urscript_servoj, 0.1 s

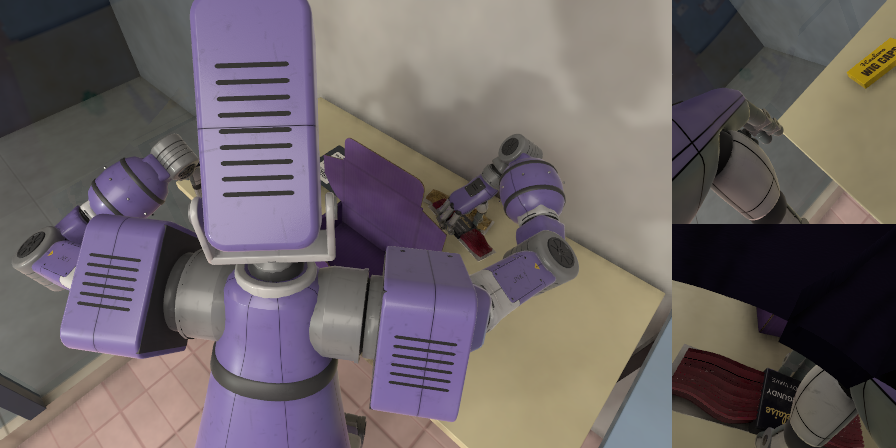R joints 82 47 -46 62 98 -105 -105, 496 -323 87, 0 -1 -100, -43 90 -1, 52, tips 16 11 125, 21 76 125, 3 80 125, -13 84 122. L joints 54 64 -25 125 37 -97 71, 471 341 151, 0 0 -100, -82 -57 0, 96, tips 15 12 123, 21 -106 124, 4 -106 125, -13 -107 122. Torso joints 427. Base. Camera -191 -127 893, 62 11 -77, 15 -99 -2
servoj([1.4334, 0.8274, -0.8107, 1.0774, 1.7041, -1.8310, -1.8255]) # right
rq_move(118) # right
set_thumb([0.016, 0.011, 0.125]) # right
set_index([0.021, 0.076, 0.125]) # right
set_middle([0.003, 0.080, 0.125]) # right
set_ring([-0.013, 0.084, 0.122]) # right
servoj([0.9357, 1.1088, -0.4302, 2.1818, 0.6395, -1.7004, 1.2365]) # left
rq_move(0) # left
set_thumb([0.015, 0.012, 0.123]) # left
set_index([0.021, -0.106, 0.124]) # left
set_middle([0.004, -0.106, 0.125]) # left
set_ring([-0.013, -0.107, 0.122]) # left
set_torso([0.427])
set_base([0.000, 0.000, 0.0000])

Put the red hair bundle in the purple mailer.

servoj([1.3669, 0.9232, -0.7483, 1.1985, 1.7594, -1.7530, -1.6564]) # right
rq_move(156) # right
set_thumb([0.016, 0.037, 0.120]) # right
set_index([0.020, 0.060, 0.122]) # right
set_middle([0.004, 0.071, 0.123]) # right
set_ring([-0.013, 0.082, 0.122]) # right
servoj([0.9359, 1.1083, -0.4311, 2.1811, 0.6383, -1.7006, 1.2361]) # left
set_base([0.000, 0.000, -0.0001])
